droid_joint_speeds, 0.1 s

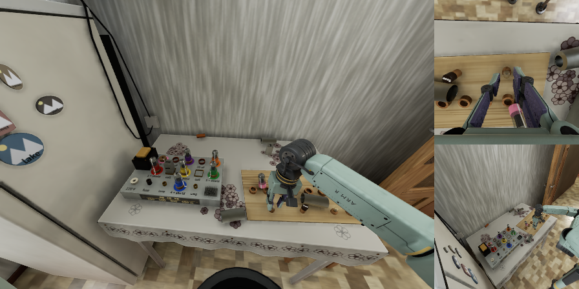R joints 76 94 -81 129 -81 95 -142, 585 -72 59, 0 0 -100, -27 96 0, 26. Torso joints 573. Base. Head 20 38. Camera 237 30 565, 74 27 -62, 34 -94 0

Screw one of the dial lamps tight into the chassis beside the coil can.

[0.00, -0.05, -0.11, 0.02, -0.11, -0.05, 0.01, 0.78, 0.000, 0.000, 0.000, 0.00, 0.00, 0.00]
